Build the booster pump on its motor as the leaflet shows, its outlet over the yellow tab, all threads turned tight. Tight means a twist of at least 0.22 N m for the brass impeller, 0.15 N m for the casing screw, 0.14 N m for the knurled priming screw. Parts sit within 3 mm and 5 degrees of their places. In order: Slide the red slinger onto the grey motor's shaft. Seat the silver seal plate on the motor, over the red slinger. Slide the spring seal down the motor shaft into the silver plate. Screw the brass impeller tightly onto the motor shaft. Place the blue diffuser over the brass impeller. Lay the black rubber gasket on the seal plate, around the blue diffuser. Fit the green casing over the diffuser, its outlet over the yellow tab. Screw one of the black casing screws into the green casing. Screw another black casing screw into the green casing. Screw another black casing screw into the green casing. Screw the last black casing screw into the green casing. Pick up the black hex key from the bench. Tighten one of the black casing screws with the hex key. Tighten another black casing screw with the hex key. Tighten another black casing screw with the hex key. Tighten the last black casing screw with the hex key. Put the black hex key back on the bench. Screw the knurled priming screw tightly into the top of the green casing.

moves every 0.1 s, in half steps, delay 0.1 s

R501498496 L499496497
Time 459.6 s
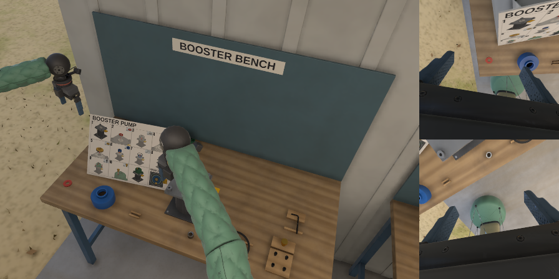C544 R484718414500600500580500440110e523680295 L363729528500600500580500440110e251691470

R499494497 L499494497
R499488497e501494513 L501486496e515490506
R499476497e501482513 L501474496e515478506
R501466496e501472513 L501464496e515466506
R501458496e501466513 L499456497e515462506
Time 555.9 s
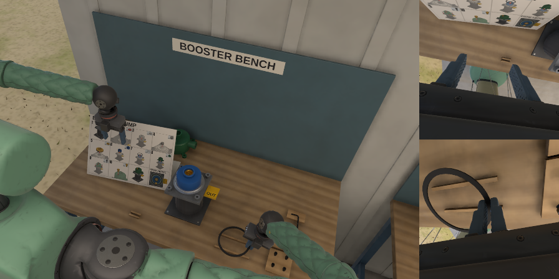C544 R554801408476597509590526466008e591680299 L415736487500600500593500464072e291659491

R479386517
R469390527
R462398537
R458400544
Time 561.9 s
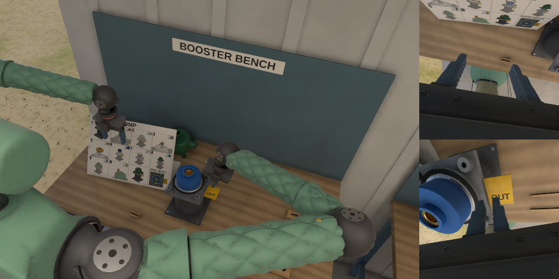C544 R514765455475596509590526466013e592672347 L415736487500600500593500464072e291658491

R499478497498502499500 L508500513500502500500
R506466492498504499500 L523502530500504500500
R530482474497514498500 L544504552500506500500
R557512456492522497500 L559506570503506499500
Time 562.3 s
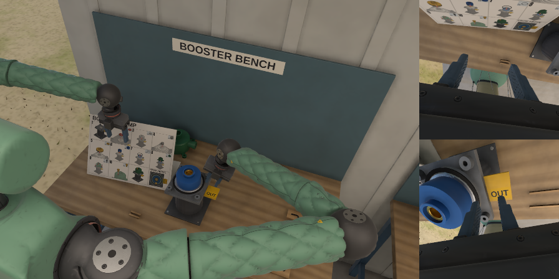C544 R516761453476597509590525464030e592671346 L419737492500600500593500463068e294659492

R576530443491528496500e505506443 L568506578503508499500e577510526
R585538437490532493500 L570504582500508500500e578506524
R585540432490534493500 L567504582500508500500e583512523
R584538434490534493500 L565506581501508498500e583512521
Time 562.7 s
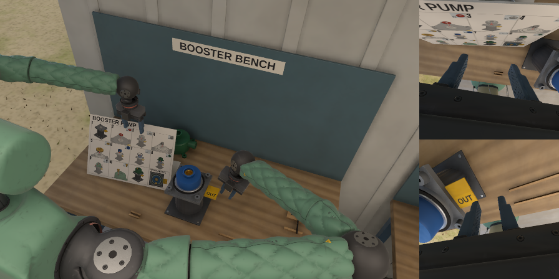C544 R532768442481598507580519444030e593672331 L433739509500600499591500458068e307660497

R584538434492534494500 L564508583501510498500
R584540434493534493500 L566506584503510499500
R587542433491534492500 L569510584503508499500
R585540437493534493500 L565518579501508498500e596526512
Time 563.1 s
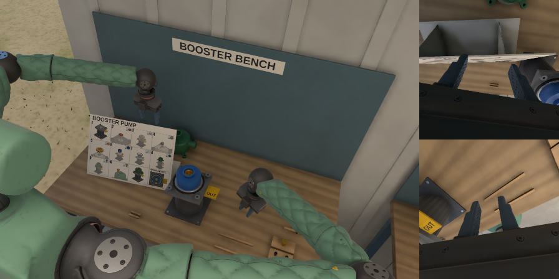C544 R550777428487599505565513425030e593675314 L448740526500600500587500452068e323662501

R586540435493534493500 L559534577501508498500e595532510
R587538433493534493500 L557548573503508499500e598542506
R584538434494534491500 L550568561503506499500e593552503
R583538436494534491500 L541580550501506498500e583558499
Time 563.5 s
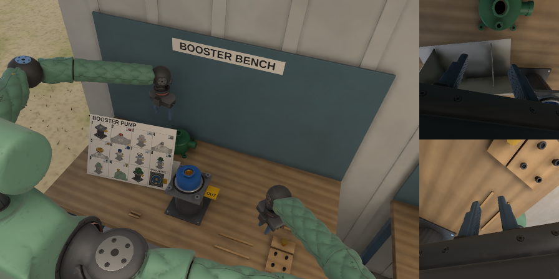C544 R569786415492600502544506411030e591677301 L461749542499600500585500447068e340668503

R584538434496534492500 L534588545e578564496
R581536439496532492500 L531592543501504498500e582570493
R563528451497526493500 L529592539503504499500e584568490
R544520465499518494500 L527588535503504499500
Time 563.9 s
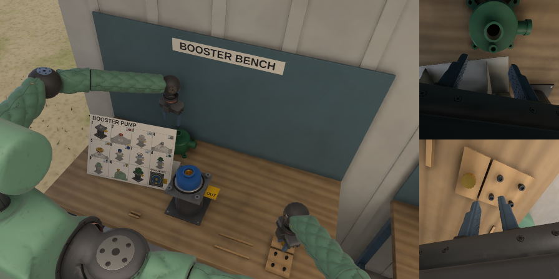C544 R587795402498600500522501402030e589677291 L469768552500600500583500444068e354679502

R524508480498510496500 L521564526
L510546517501502498500
L503518507
L499504502
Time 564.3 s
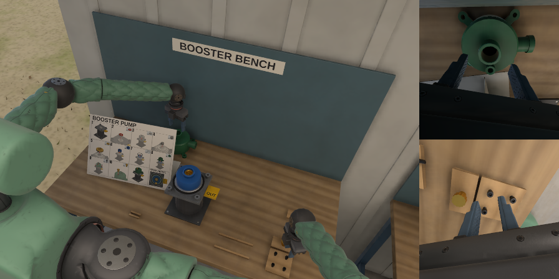C544 R592797399500600499516499401030e588678289 L473781557500600500582500442068e364688501

hold
hold
L497498498
hold
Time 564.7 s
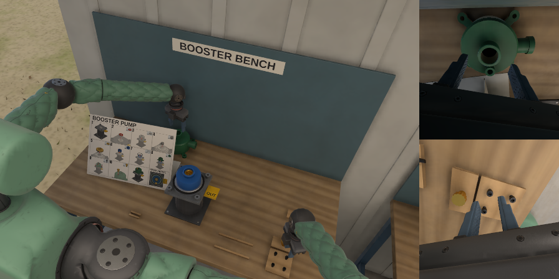C544 R592797399500600499516499401030e588678289 L473781557500600500582500442068e364689500

L497506498
L498518499
L497534498499500502500
L497544498e540534488
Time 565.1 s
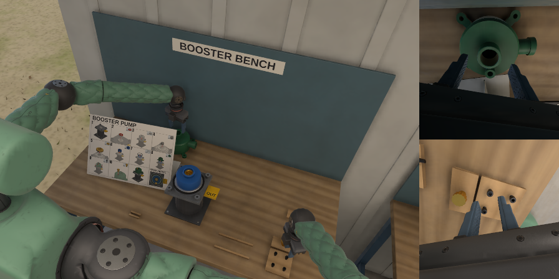C544 R591797399500600499516499401030e588678289 L473784558500600500582500442068e365690500

L497542498
L498528499
L498514499
hold
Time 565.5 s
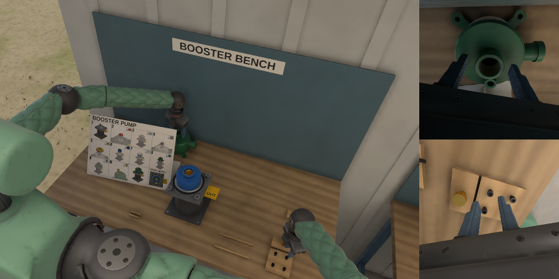C544 R592797399500600499516499401030e588678289 L473792557499600500582500443068e367695499

L497498498
L497498498500500500460
L497498498500500500460
L498496499500500500460
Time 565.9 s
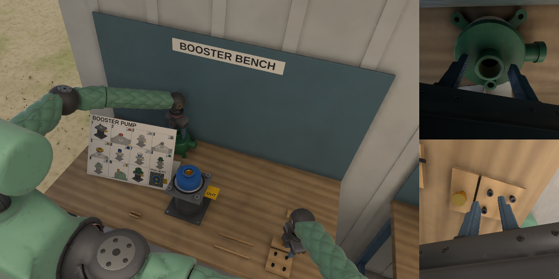C544 R591797399500600499516499401030e588678289 L473793557499600500582500443056e368696499

L498496499501500498460
L498496499501500498490
L497496498500500500490
L497496498500500500490
hold
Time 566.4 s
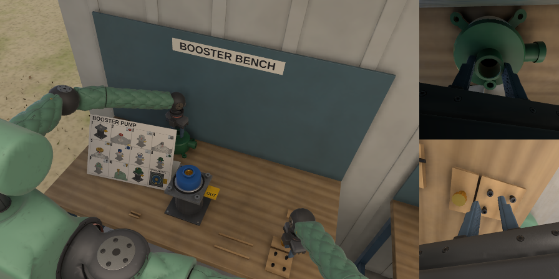C544 R592797399500600499516499401030e588678289 L473793557500600500582500443044e367696499

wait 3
L498480499
L498458499
L498424499e508468503
L497394498e501454506
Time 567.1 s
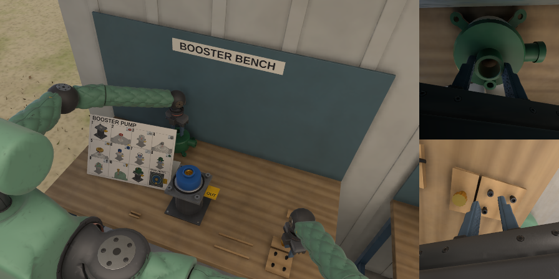C544 R592797399500600499516499401030e588678289 L473789557499600500582500443044e367694499

L499378497e505450506
L498378496e507448505
L500382493e508450503
L501378491e506448502
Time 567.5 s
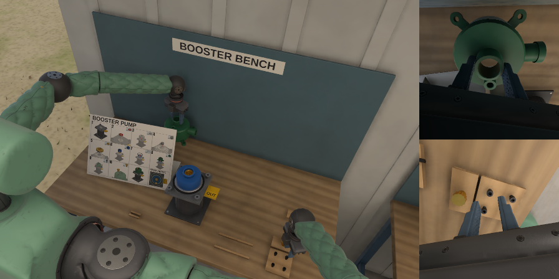C544 R591797399500600499516499401030e588678288 L473766557499600500582501442044e362682501

L501382484e504452501
L500382483e506452499
L502382480e511452498
L504386473e512454496
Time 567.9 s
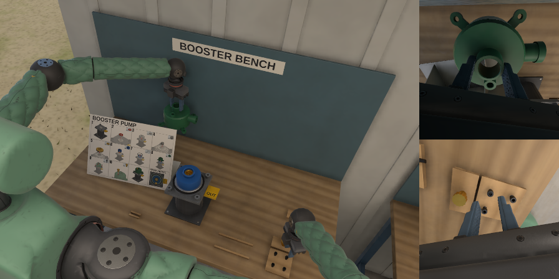C544 R592797399500600499516499401030e588678289 L474743554499600500582501442044e359669502

L506392456e508454496
L510408436e508460496
L512436416e505472496
L516460399e511486498
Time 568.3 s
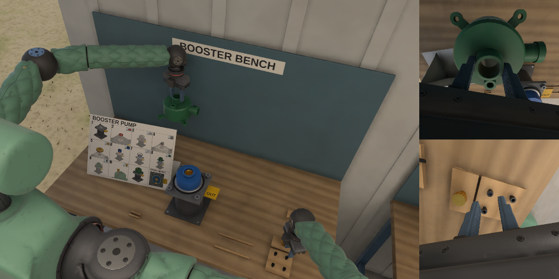C544 R592797399500600499516499401030e588678289 L476724544499600500582501443044e356658502

L518482393e514492497
L521490388e521496498
L519494392e521498498
L518494389e528500498
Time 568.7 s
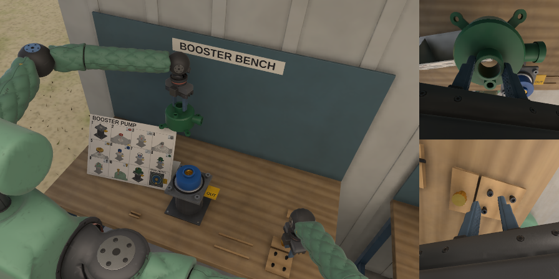C544 R592797399500600499516499401030e588678289 L480721521499600500582501443044e355654501

L516494388500502500500e534498497
L517496390e534502497
L516500392e537502496
L517502390e542502495
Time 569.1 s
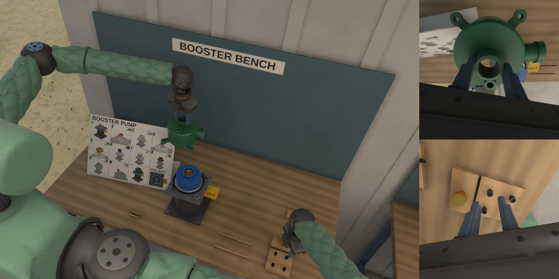C544 R592797399500600499516499401030e588678289 L485722499499600500581501442044e358652501

L517508390e548506494
L519514392e551510493
L516522395e553514493
L514524403e553518493
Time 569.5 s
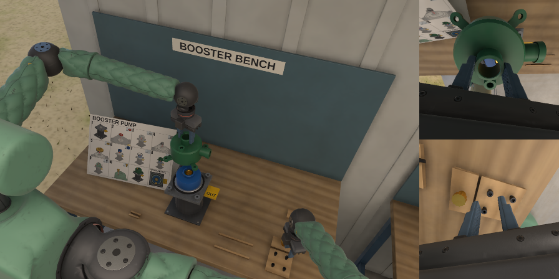C544 R592797399500600499516499401030e588678289 L489725476499600500581501442044e365652500

L509524426e546516493
L504518455
L499506480
L497496493
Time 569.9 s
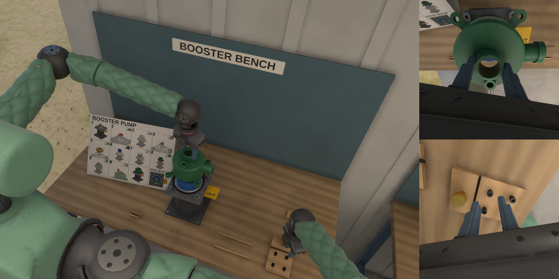C544 R592797399500600499516499401030e588678289 L492731463499600500581501442044e372654499

hold
hold
hold
hold
L498492499
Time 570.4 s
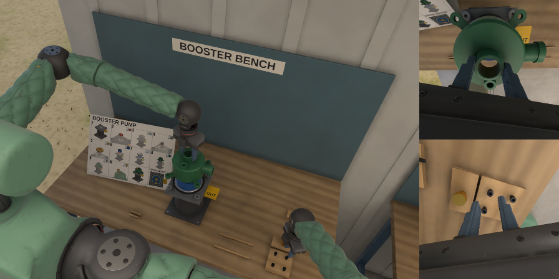C544 R591797399500600499516499401030e588678289 L492731463499600500581501442044e372654499

hold
hold
L496500499499502497500
L496510499
L496520499
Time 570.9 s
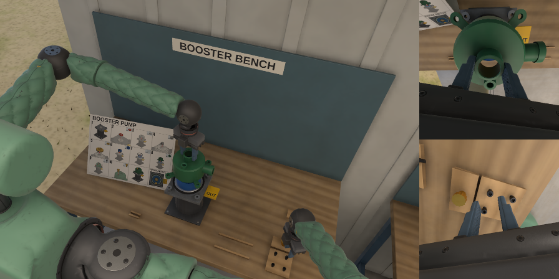C544 R592797399500600499516499401030e588678289 L492732463500600500581500441044e372655499

L498524499
L499534497
L498542496
L495544497e514532500
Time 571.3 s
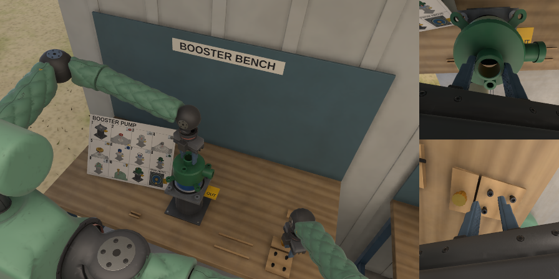C544 R592797399500600499516499401030e588678289 L492738463500600500581500441044e372659499

L496538499e516524499
L496526499
L497518498500502500524
L498504499
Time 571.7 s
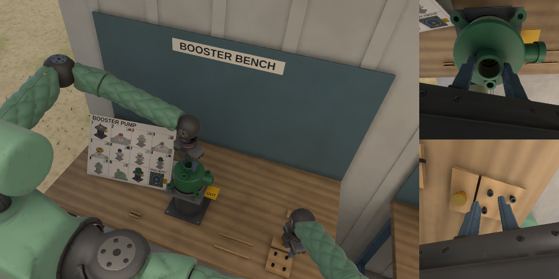C544 R592797399500600499516499401030e588678289 L492748463500600500581500441044e373663499

hold
hold
hold
hold
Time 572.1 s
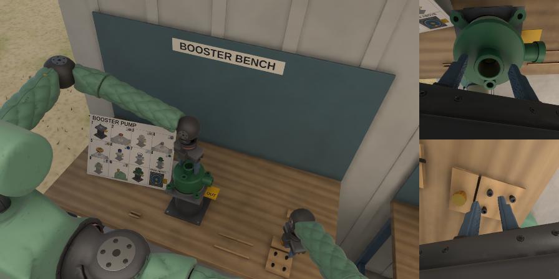C544 R591797399500600499516499401030e588678289 L492749463500600500580500440068e374664499

hold
R498510499 L497480498
R498526496503500499500 L493464500
R498540496 L471454507500496500500
R498544496 L445456516500494500500
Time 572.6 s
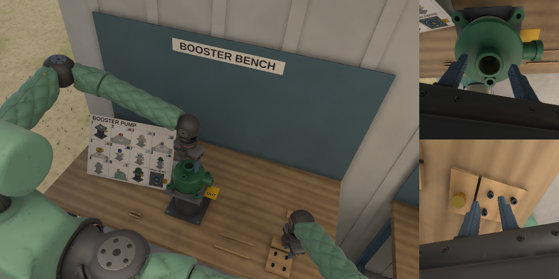C544 R592800399500600500516500401030e589678290 L491746463500600500580500440068e373663499

R497536498 L418466524500492500500e430480510
R497520498500500500470 L402480530500490500500e413484510
R498508499 L392488533500488500500e404494509
L391492532500490500500e402502505
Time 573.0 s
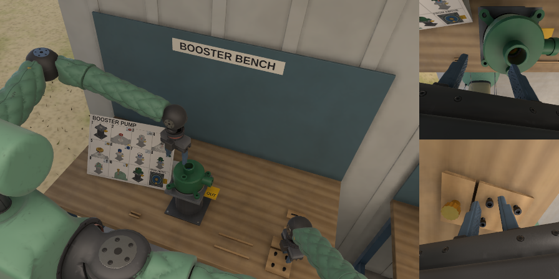C544 R591808398500600500516500401030e590680294 L477740468500600500584500445068e357658501

L396492531500490500500e405498500
L396492531500490500500
L395490532500490500500
L392492533499488502500
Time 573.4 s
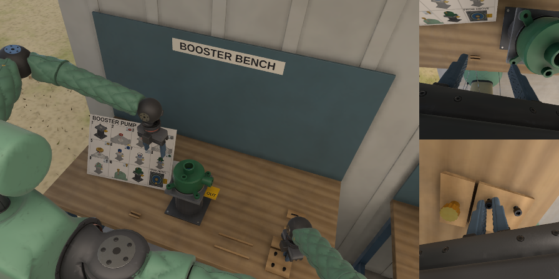C544 R592808398500600500516500401012e590680294 L455738474501600500587499452068e334656501

L392492533499488502500e398498483
L395492532500490500500
R498496499 L398492532502490501500
L402492530501490503500
